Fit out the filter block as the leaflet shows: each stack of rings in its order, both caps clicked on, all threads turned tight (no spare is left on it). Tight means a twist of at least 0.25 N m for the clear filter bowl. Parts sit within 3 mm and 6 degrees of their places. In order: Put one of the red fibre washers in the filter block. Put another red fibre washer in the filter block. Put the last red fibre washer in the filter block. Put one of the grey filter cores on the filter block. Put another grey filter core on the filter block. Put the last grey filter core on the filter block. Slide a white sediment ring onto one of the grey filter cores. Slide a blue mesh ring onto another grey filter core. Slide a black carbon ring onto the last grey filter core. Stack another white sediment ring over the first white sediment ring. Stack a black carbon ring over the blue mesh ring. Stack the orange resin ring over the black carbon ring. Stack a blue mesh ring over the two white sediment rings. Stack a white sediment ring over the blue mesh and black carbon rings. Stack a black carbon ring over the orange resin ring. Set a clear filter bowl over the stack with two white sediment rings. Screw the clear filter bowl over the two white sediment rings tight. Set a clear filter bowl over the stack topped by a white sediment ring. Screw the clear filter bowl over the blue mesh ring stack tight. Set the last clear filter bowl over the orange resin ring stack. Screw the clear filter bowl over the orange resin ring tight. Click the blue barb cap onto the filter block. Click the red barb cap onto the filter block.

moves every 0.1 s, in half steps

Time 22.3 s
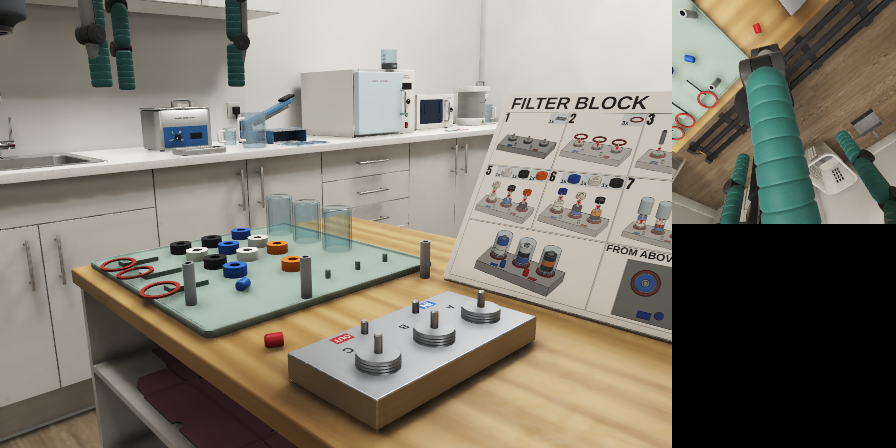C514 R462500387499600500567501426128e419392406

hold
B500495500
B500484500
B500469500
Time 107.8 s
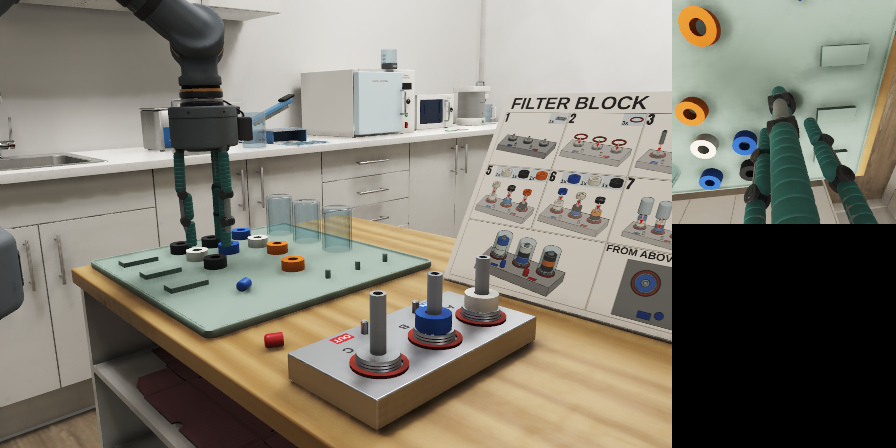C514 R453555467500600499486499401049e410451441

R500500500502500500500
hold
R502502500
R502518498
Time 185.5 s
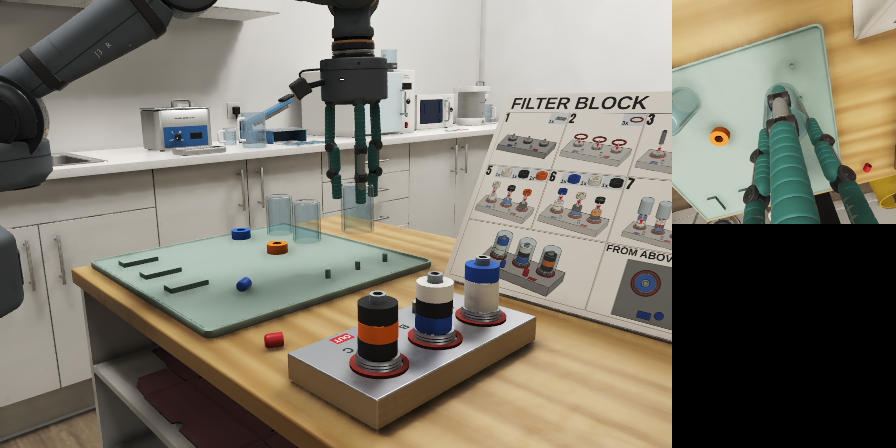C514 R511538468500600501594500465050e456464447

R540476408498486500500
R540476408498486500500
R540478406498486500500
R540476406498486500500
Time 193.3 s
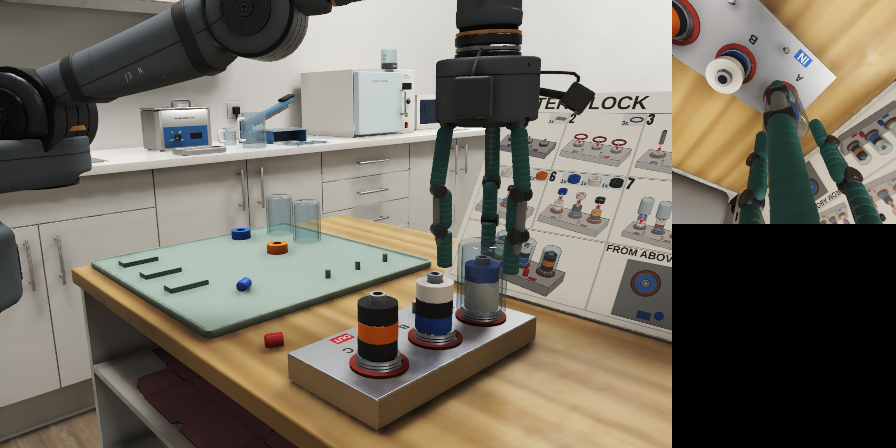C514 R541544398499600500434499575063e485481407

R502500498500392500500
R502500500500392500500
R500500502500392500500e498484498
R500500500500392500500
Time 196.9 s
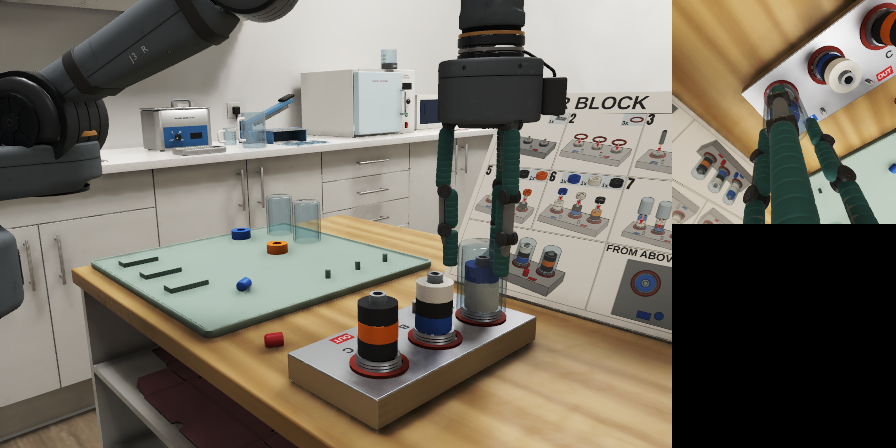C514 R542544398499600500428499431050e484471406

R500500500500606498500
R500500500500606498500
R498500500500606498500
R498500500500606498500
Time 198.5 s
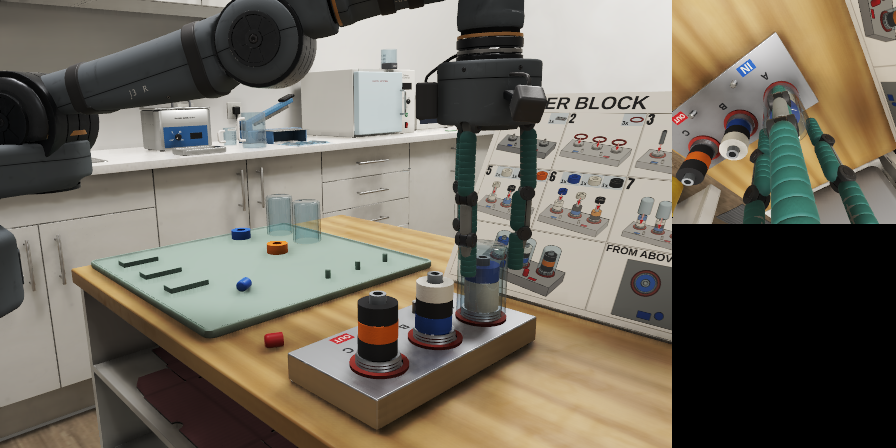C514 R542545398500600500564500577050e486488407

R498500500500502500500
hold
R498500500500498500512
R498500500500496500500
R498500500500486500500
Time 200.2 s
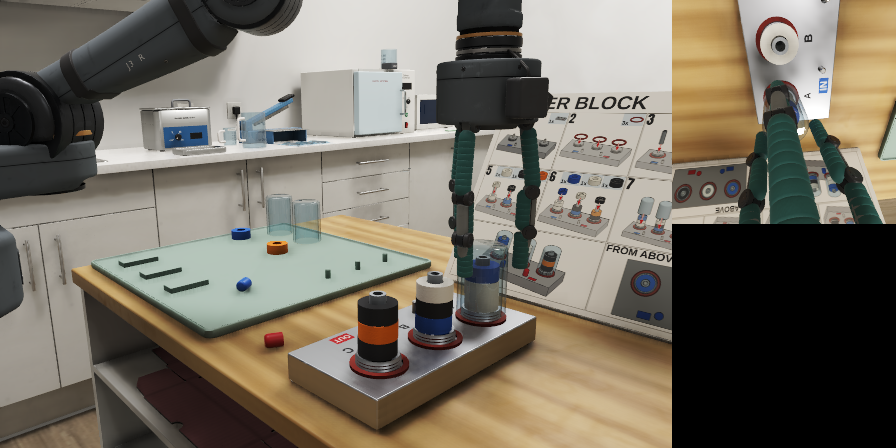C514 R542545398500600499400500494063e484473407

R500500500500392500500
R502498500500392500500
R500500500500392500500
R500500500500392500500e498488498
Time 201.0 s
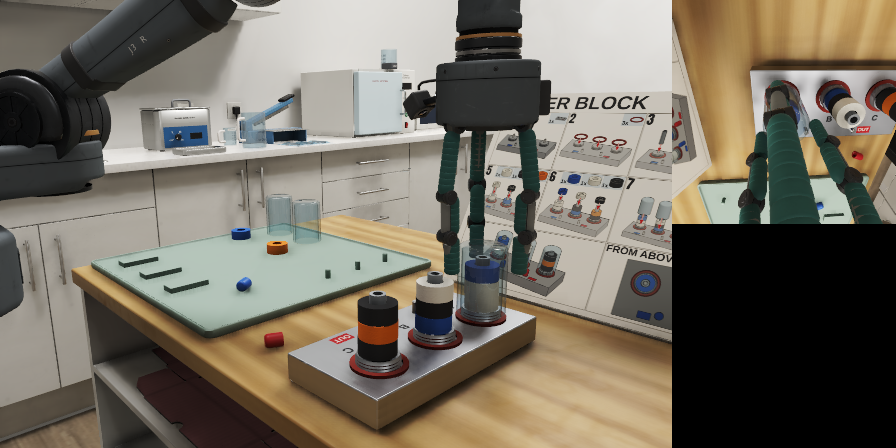C514 R542545398500600500503500400063e483467405

R500500500498392500500
R500500500500394500500
R500500498500394502500e501494494
R500500498498392500500
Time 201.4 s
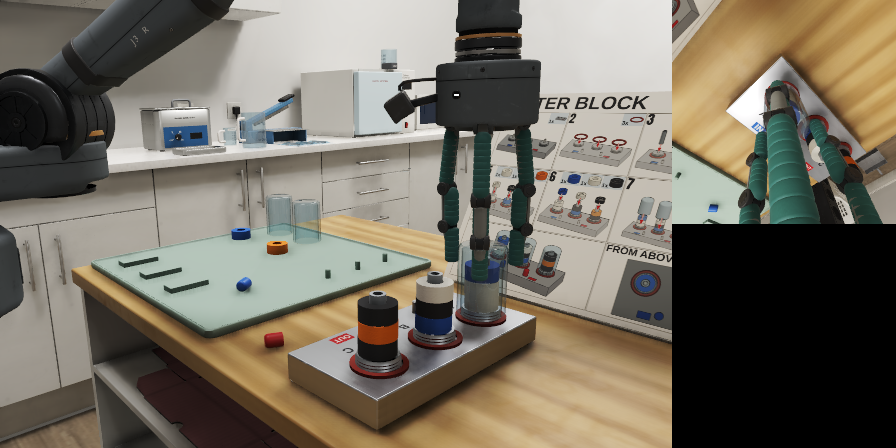C514 R542545398500600500575500434063e483464404

R500500502500392500500
R500498502500392500500
R502500498500392500500
R500500500498400500482
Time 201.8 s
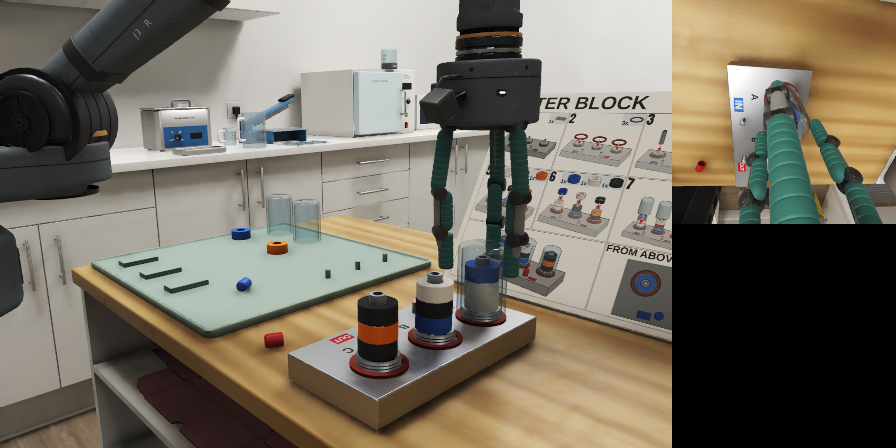C514 R542545398500600500598500520063e484460402

R500500500498440500500
R498500500500490500500
R500500498502546500500
R500500500502588500500e499514508
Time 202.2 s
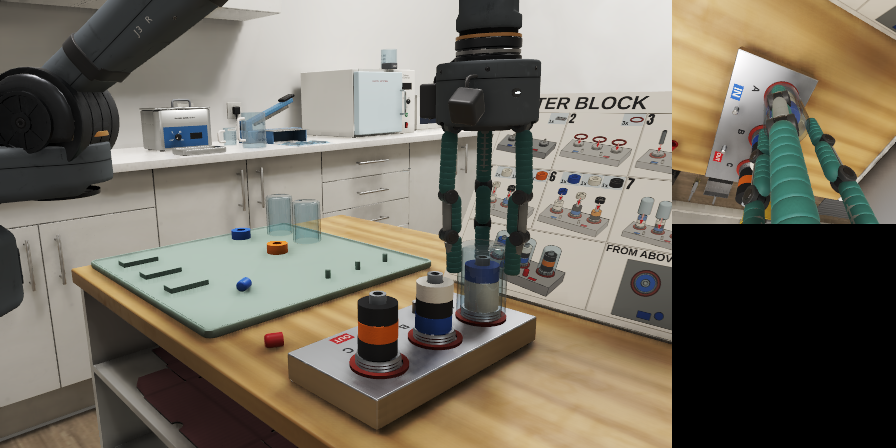C514 R542545398500600500597500523051e484460402

R500500500500606500500
R500500500500608500493
R500500500502608500504
R500500500502608500500
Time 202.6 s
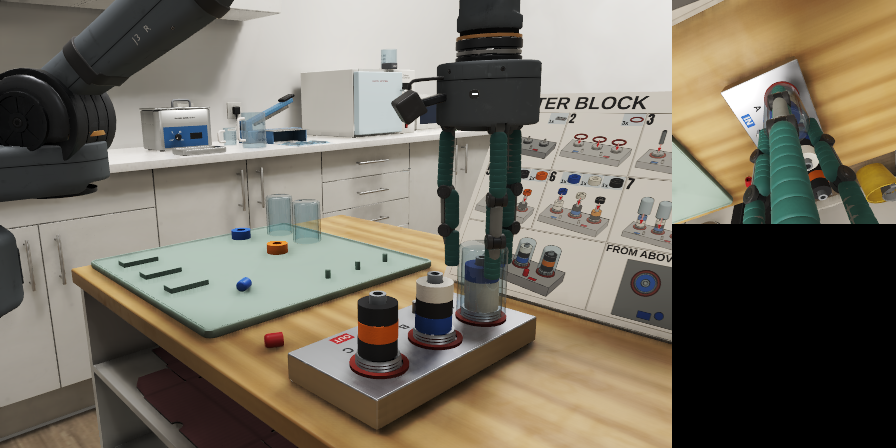C514 R542545398500600500584500445050e484463404

R500500500502606500500
R500500500502606500500
R498500500502608500500e495520506
R498500500502608498500
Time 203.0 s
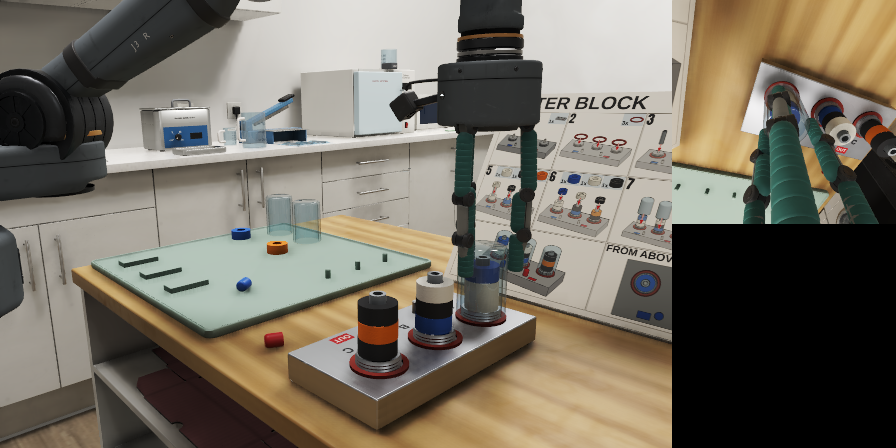C514 R542545398500600499517500401050e484467405

R498500500502606498500
R498500500502606498500
R498500500502606498500
R498500500502608500500
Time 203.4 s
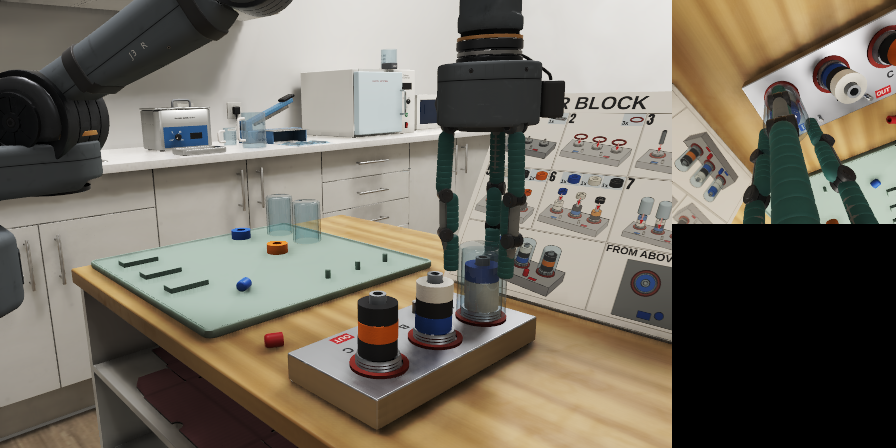C514 R542545398500600499440499420050e483470406

R498500500502608500500
R498500500502606498500e496522504
R498500500502606498500
R498500500502608498500
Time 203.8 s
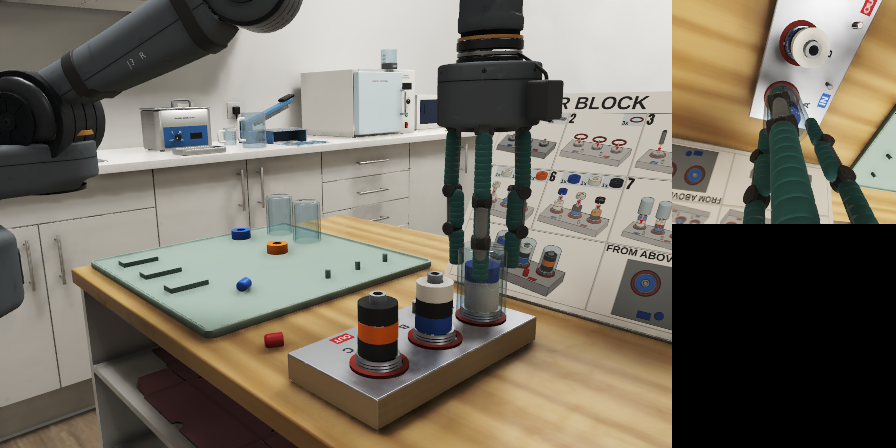C514 R542545398500600500401499488050e484474407

R498500500502608498500
R498500500502606498500
R498500500502606500500
R498500500502608500500e502528500
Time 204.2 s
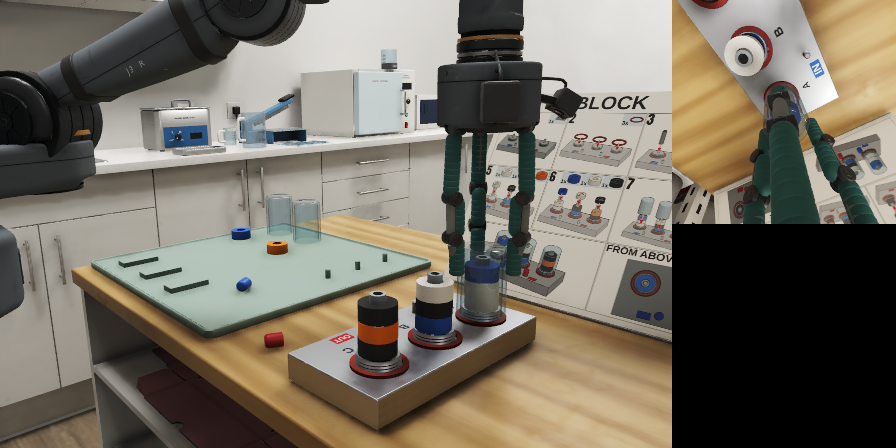C514 R542545398499600500423500564050e484477407

R498500500502608500500
R498500500502606500500
R498500500500606500500
R498500500500608500500
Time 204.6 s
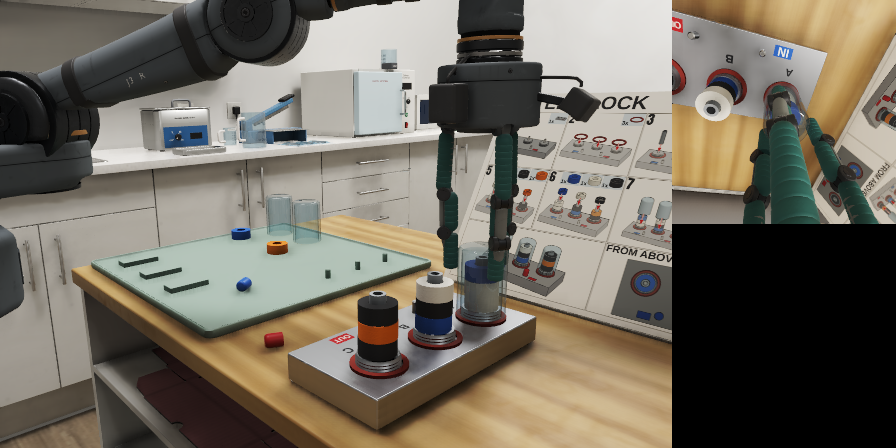C514 R542545398500600500494500600050e485483407

R498500500502608500500
R498500500502600498500
R498500500502562500500
hold
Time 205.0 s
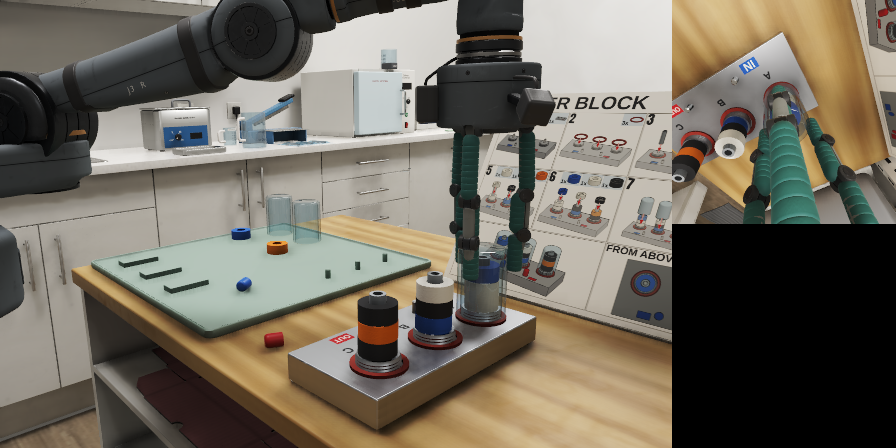C514 R542545398500600500558500582050e486487407

R498500500500502500500
hold
hold
R500500500500500500500
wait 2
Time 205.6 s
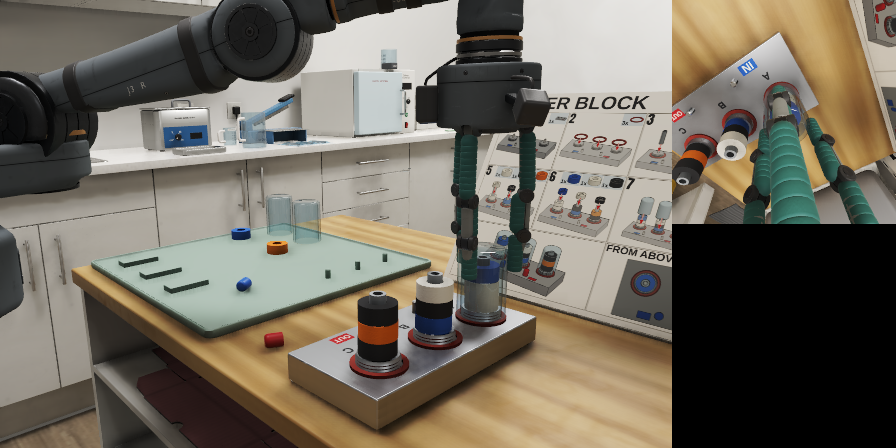C514 R542545398500600500559500581050e486487407

hold
R498500500500494500512
R498500500500484500500
R498500500500450500500
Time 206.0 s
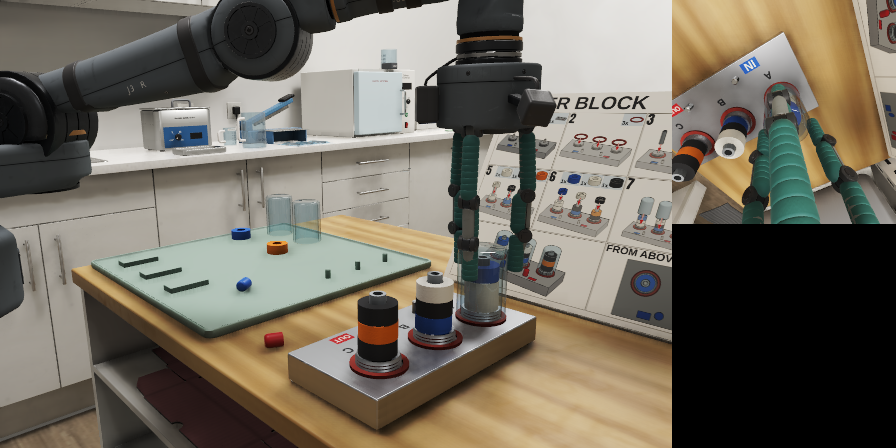C514 R542546398500600500551500586057e486486407

R500498500500412500500
R500498500500394500500
R500500500500392500500
R500500500500394500500
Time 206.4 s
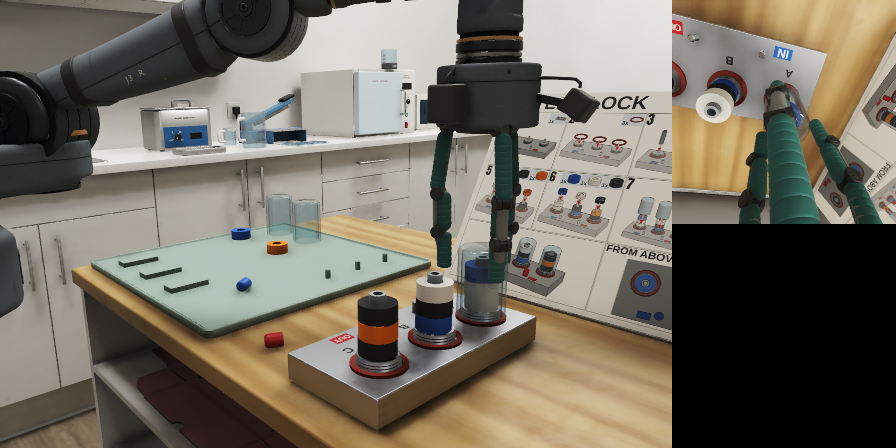C514 R541545398499600500475500597063e485481407

R502500500500394498500
R502500500500392498500e494488501
R500500500498394500500
R500500500498394500500
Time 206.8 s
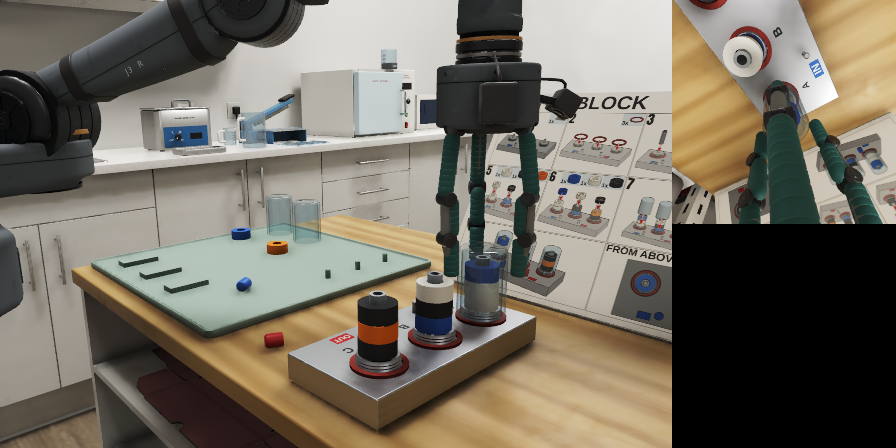C514 R542545398500600500412500548063e484477407

R500500500500394500500
R500498498500392500500
R500498500500392500500
R500500500500394500500
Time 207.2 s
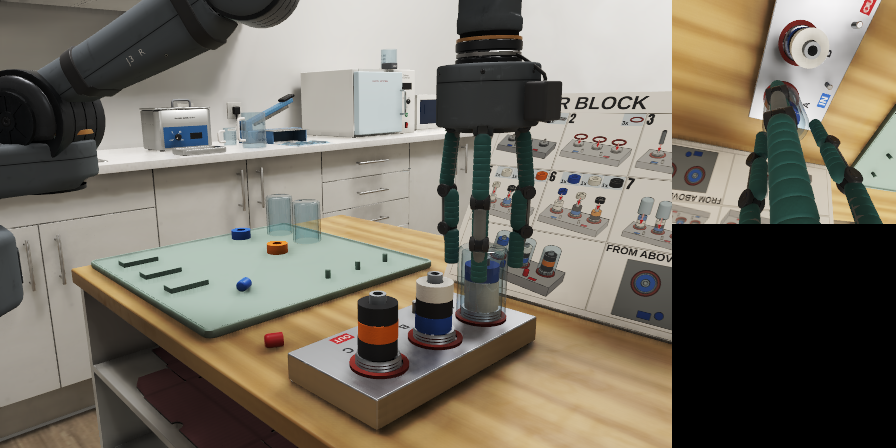C514 R542545398500600500405500468063e484472406

R500500500500394500500
R500500500500394500500e498492498
R500500500500394500500
R500500500498394500500
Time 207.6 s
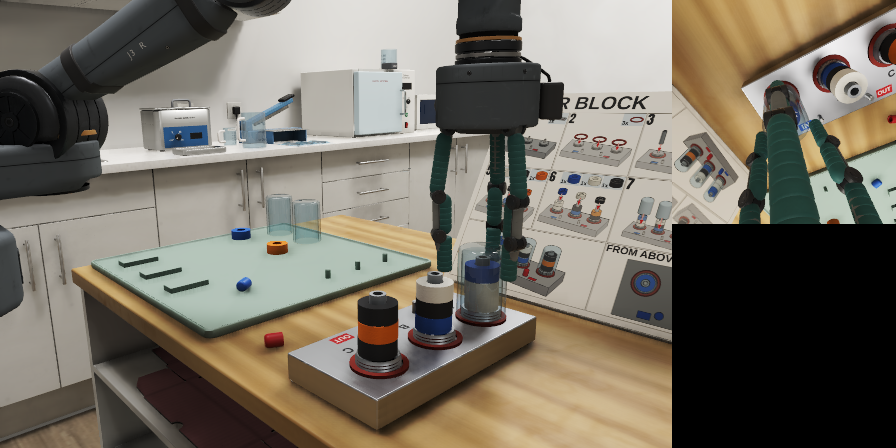C514 R542545398500600500457500410063e483469406

R502498500498392500500
R500500500500392500500
R500500500500400500484
R500500500500442500500
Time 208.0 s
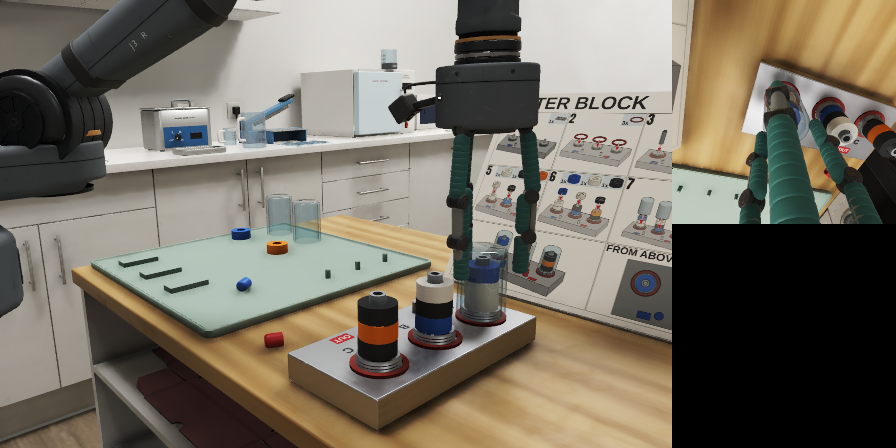C514 R542545398501600500531500405060e483465405

R500500500500490500500
R500500500500540500500
R500500500502576500500
R500500500502590500500e500518504
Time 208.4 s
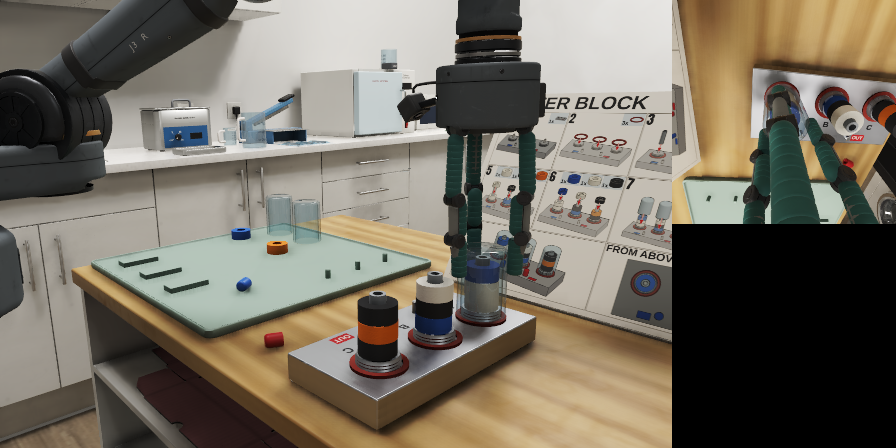C514 R542545398500600500495500400051e483466405

R500500500502592500495
R500500500500592500500
R500500500500592500500
R500500500502592500500
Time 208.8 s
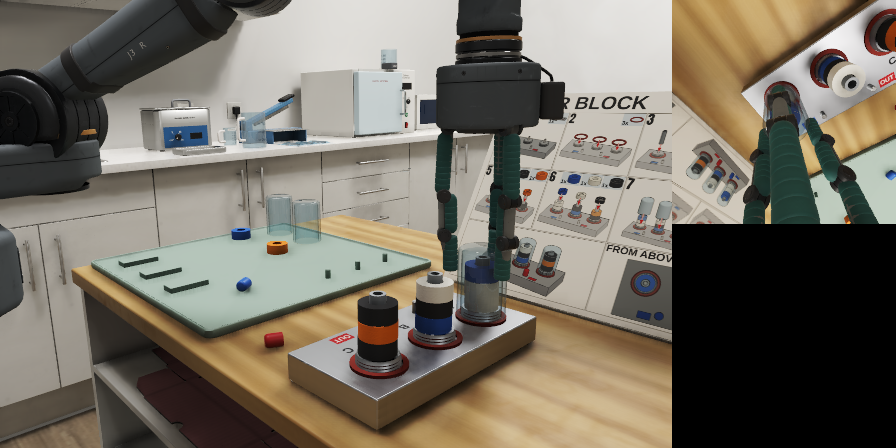C514 R542545398500600500432500427051e483469406

R500500500502592500500
R500500500502592500500
R500500500502592500500e498522502
R500500500502592500500
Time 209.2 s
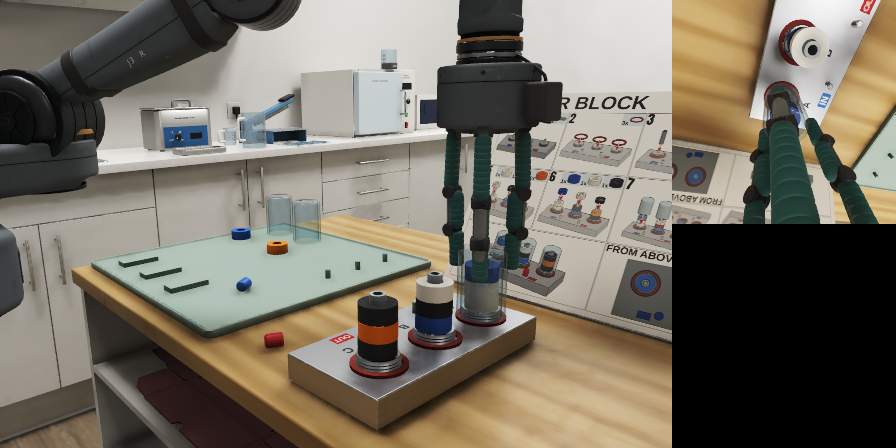C514 R542545398500600499401499488051e484473407

R500500500502592500500
R500500500502586498500
R498500500502580498500
R498500500502580498500
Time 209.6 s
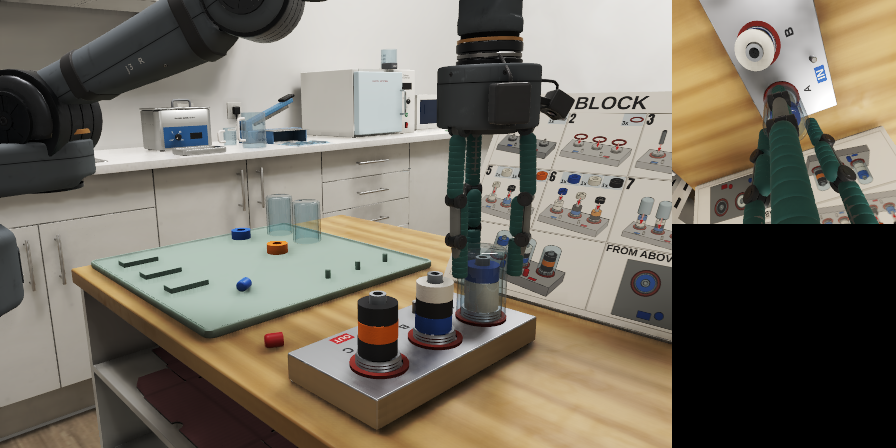C514 R542546398500600500413500550051e484476407

R498500500502580500500
R498500500502580500500
R498500500500584500500e502522502
R498500500498586500500
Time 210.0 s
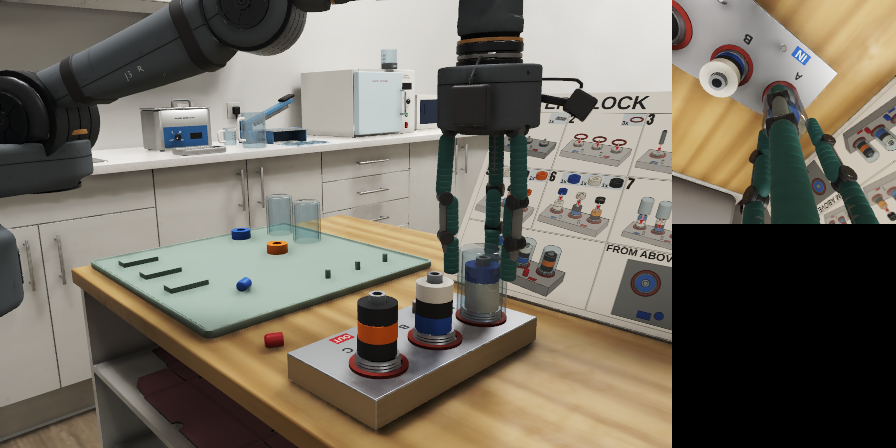C514 R542546398500600500455500589051e484479407

R496500500500582502500
R498500502502548500500
R498500502502518500500
hold
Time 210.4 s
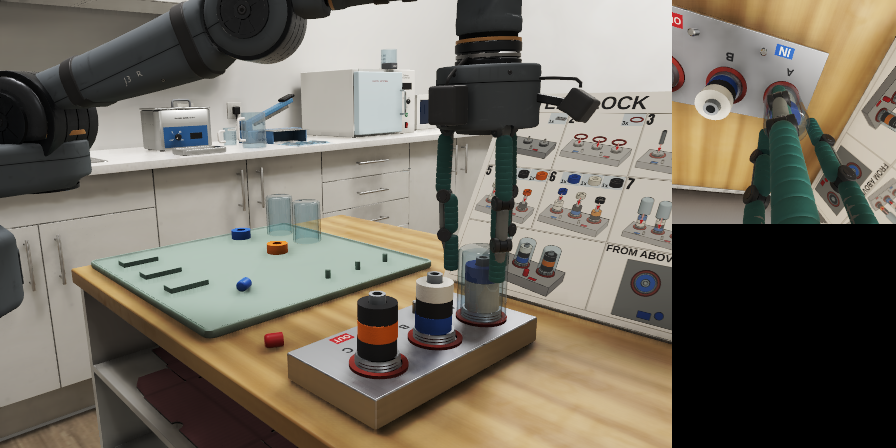C514 R542546398501600500482500598051e484482407

R498500502500504502500
hold
hold
R498500502500502500511
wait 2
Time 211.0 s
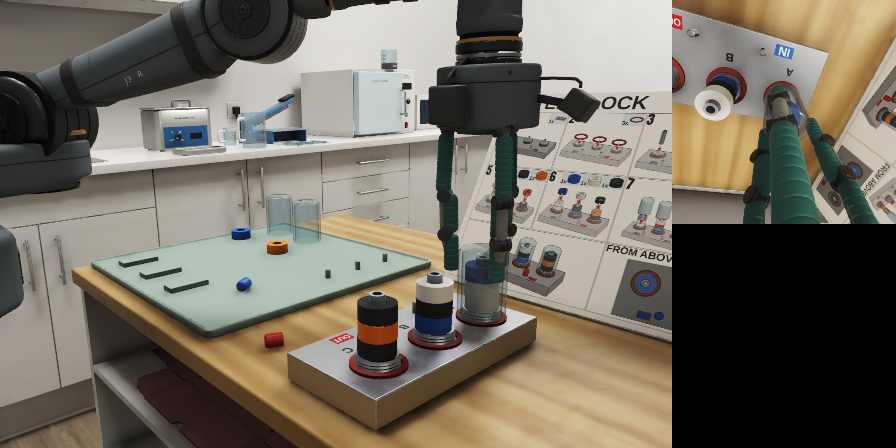C514 R542546398500600500483500598051e484482407

hold
hold
R498500502
hold
